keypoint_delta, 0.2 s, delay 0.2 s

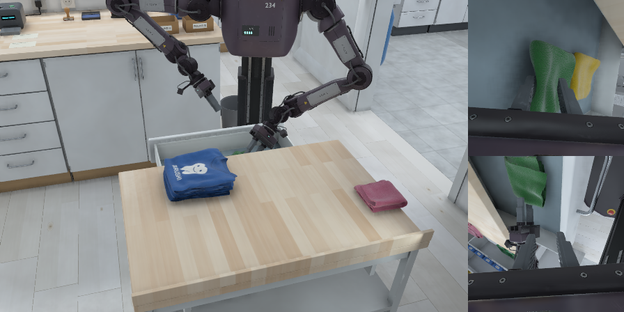R -56 855 1599, 59 73 -34, -23 56 80, 30. L 81 997 1457, -56 64 -52, -66 -73 -19, 34. Base. Camera 1713, 1 56 83, 100 -2 0

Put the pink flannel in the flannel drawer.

R500500500 L515482506497502500516514505 B500500500
